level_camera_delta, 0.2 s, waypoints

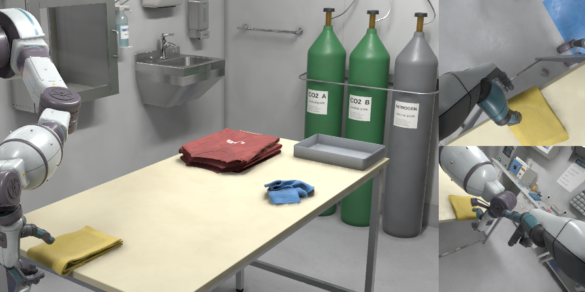R -637 520 1236, 8 100 -1, 100 -8 -2, 0, tips 81 108 103, 24 68 156, 8 54 93. L -449 725 1424, 49 57 66, 35 -82 45, 66, tips 21 -15 153, 30 -101 154, 6 -101 155. Base. Camera 764, 0 29 96, 100 0 0

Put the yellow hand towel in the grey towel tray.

R500500500t458448495i497499499m500500500 L502504503500500500501t500500500i500500500m500500500 B500500500
